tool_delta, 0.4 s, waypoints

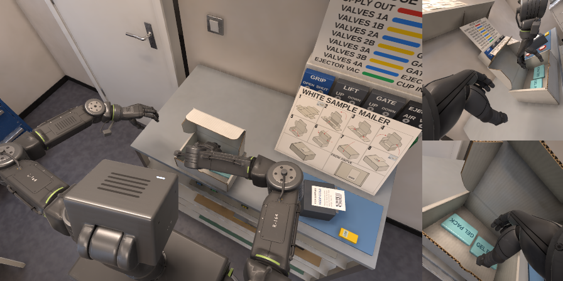R -57 910 513, -1 100 2, 44 -1 90, 65, tips 13 0 105, 18 78 106, 4 78 105, -11 78 102, -23 79 90. L -281 814 617, 41 90 11, -87 43 -23, 58, tips 13 -4 105, 18 -75 105, 3 -75 105, -11 -75 102, -23 -76 91. Base. Camera 1838, -4 84 55, 100 5 0

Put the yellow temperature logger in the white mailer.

R325438479501498501500i499500500m500500500r500500500l500499500 L500500500500500500499t500501500i500499500m500500500r500500500l500500501 B500500500
